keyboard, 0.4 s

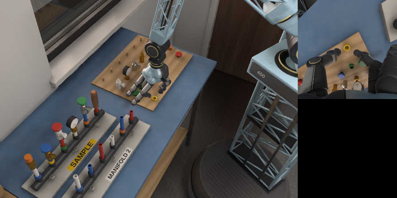R 54 1087 990, 0 100 0, -90 -1 -44, 39, tips 0 -32 176, 30 123 159, 0 30 178, -30 122 159. Base. Camera 1154, 2 75 66, 100 -2 0

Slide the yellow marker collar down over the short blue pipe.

> d1 f7
